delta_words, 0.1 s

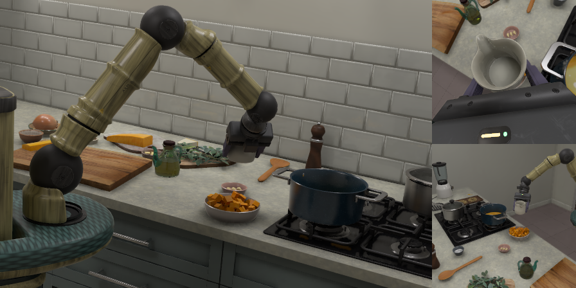R 112 503 1851, -13 71 69, 98 0 19, 77. Camera 1595, 2 25 97, 100 -9 0

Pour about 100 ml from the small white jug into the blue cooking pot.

R left 48 down 10 away 21 ccw 3 close 10
